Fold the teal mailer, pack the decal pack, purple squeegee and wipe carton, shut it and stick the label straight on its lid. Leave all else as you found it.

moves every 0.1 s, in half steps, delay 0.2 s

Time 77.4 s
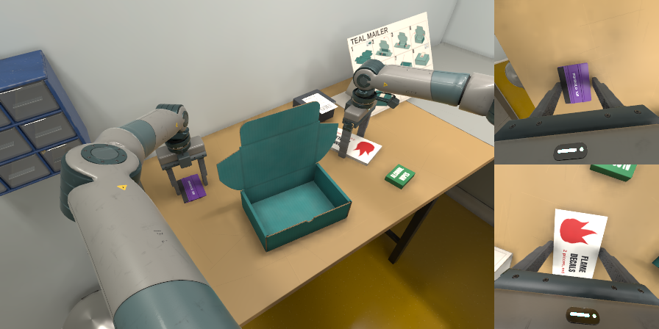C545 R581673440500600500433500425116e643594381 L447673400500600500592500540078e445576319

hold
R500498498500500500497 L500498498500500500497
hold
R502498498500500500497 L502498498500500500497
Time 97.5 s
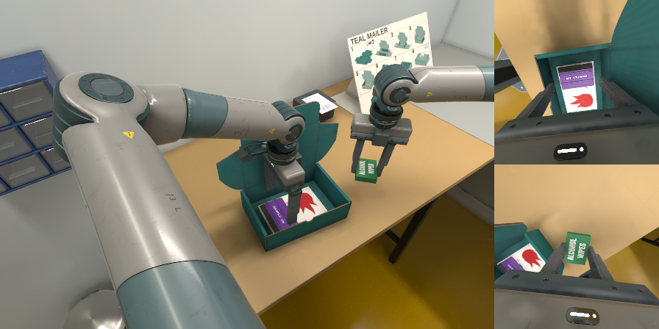C545 R574652390500600500597500477054e660584378 L515654368500600500461500592112e454551322

R412486463500456500500 L486468435
R414486463500456500500 L478478407e460470457
R414486463500456500500 L474482385
R414486461500456500500 L471484373
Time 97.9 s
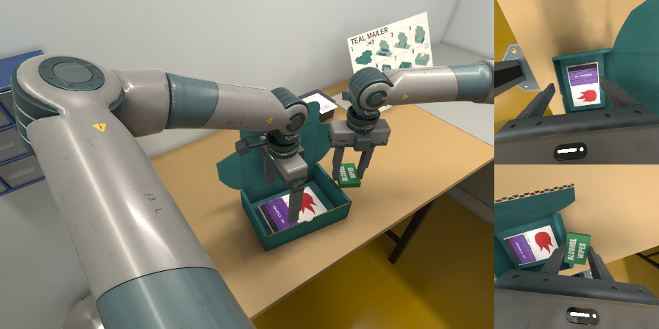C545 R559650384500600500600500503054e645583382 L514645360500600500461500592112e450544317

R414486461500456502500 L471484371
R421488464500460502500 L472486379e451482441
R446490475500472502500 L482490416
R475494487 L491494459
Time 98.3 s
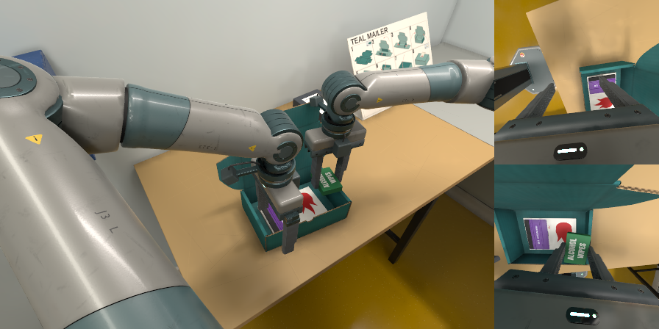C545 R543647377500600500595500530054e630582384 L508642338500600501461499592112e441538307

R495498497 L499498488
hold
R502500500500500500500
R502498498 L502498498
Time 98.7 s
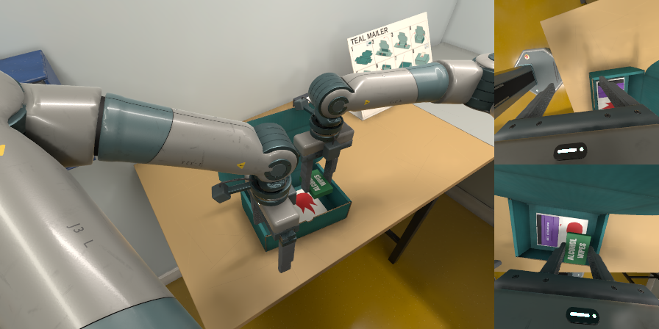C545 R538647375500600500592500539054e623582384 L507641331500600500461500592112e436536301

hold
hold
R503498497
hold
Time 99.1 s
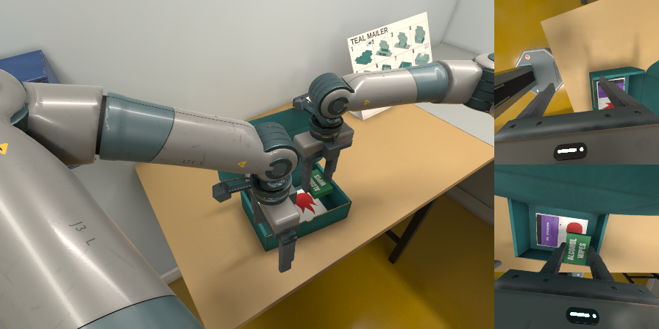C545 R538647375500600500592500539054e623582384 L507641331500600500461500592112e437536301

hold
hold
R497512505
R494526511
R494548511
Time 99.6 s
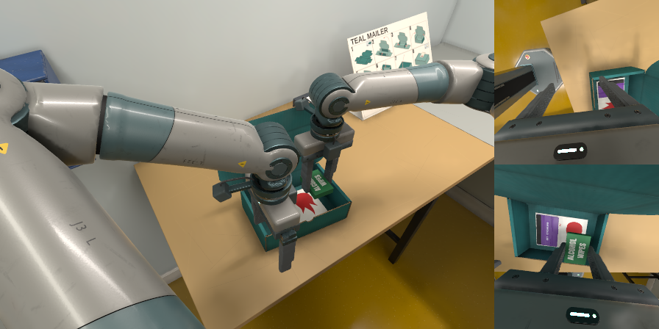C545 R538647375500600500592500539054e623582384 L507641331500600500461500592112e437536301

R497562507
R500576502502498500500
R500580500
R502568498
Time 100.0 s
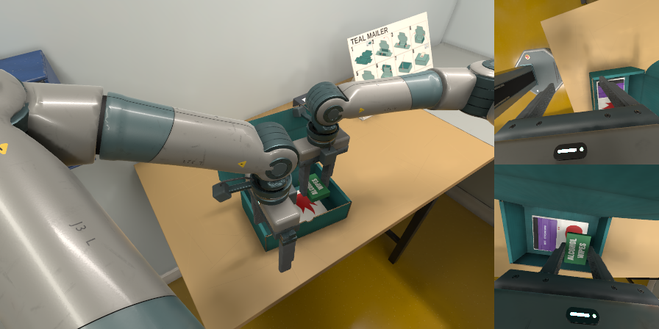C545 R537654377500600499592500539054e622586383 L507641331500600500461500592112e437536301

R502548498
R502524498
R502510498500500500511
hold
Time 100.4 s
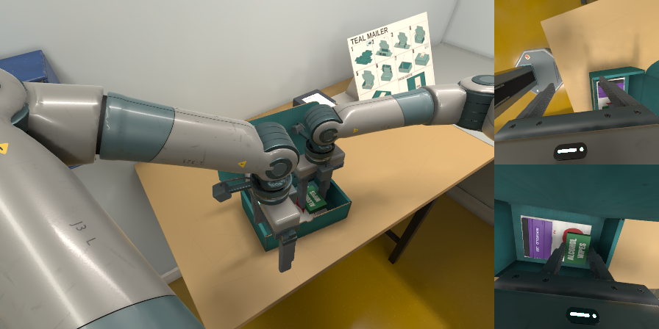C545 R537667377500600500592500540054e622593382 L507641331500600500461500592112e437536301

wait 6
R502498500
hold
hold
hold
R502466498
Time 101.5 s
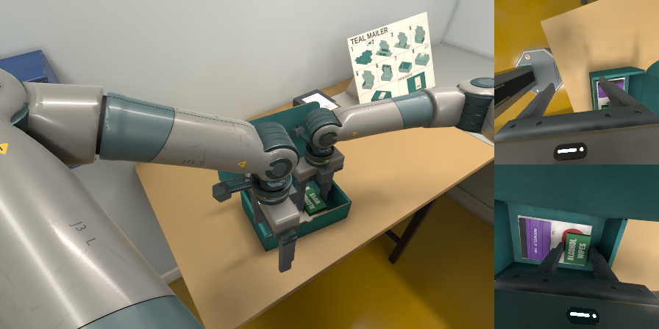C545 R537668377501600500592500540065e622594382 L507641331500600500461500592112e437536301

R502434498
R502412498
R501410496
R504414489
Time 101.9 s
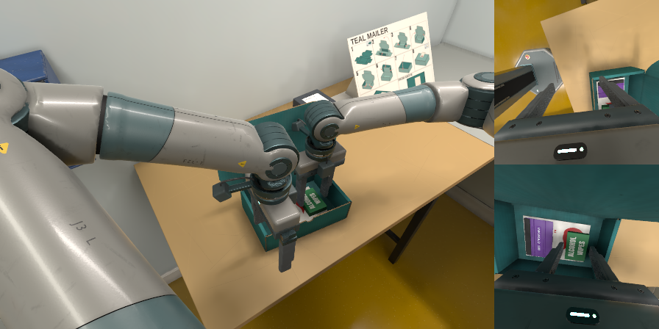C545 R537662377500600500592500540065e622591383 L507641331500600500461500592112e437536301

R507422484
R507448486
R504474491
hold
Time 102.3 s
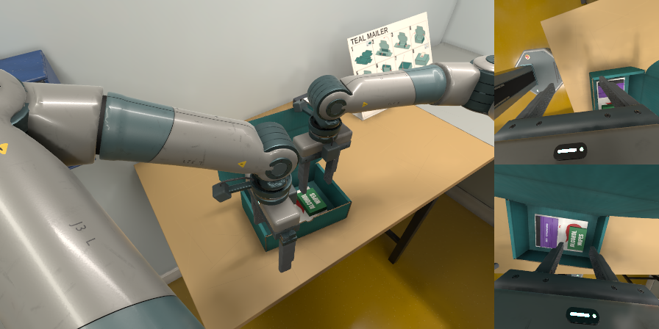C545 R538647376500600500592500540065e622583384 L507641331500600500461500592112e437536301

hold
hold
B500496500
B499484501
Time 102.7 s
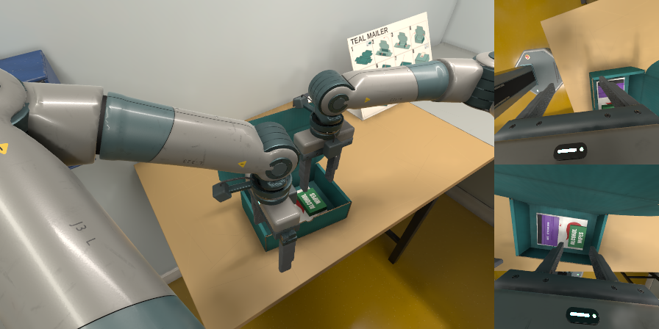C545 R538645375500600500592500540065e622581384 L507641331500600500461500592112e437536301

B499471502
B499466502
R513498503 B500474500
B500488499
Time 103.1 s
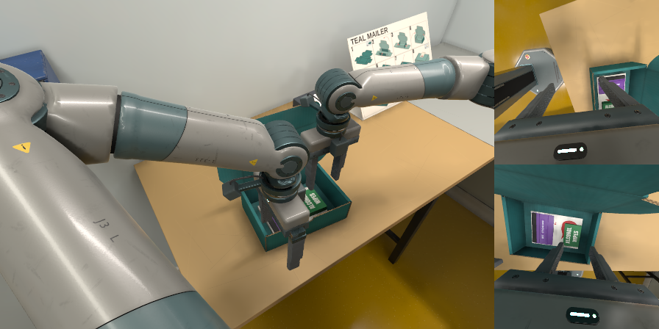C545 R544645377501600500592499540065e628581386 L513641333501600500460500592112e442536303

hold
hold
hold
hold
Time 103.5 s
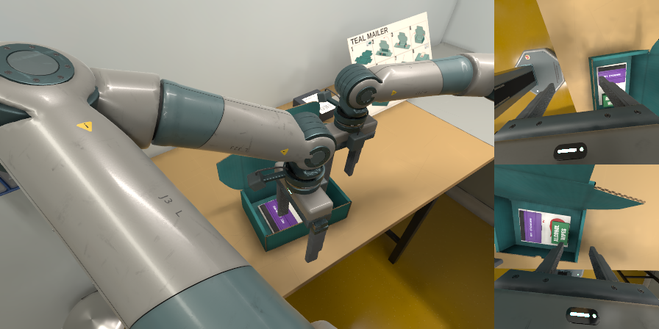C545 R551645380500600500592500540065e635581388 L519641335500600500461500592112e449536305

hold
hold
hold
hold
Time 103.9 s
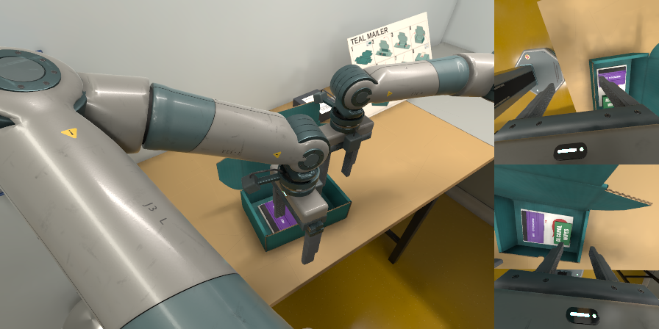C545 R550645380500600500592500540065e634581388 L519641335500600500461500592112e448536305

hold
hold
hold
R500458508500484500503 L496490509500516500497
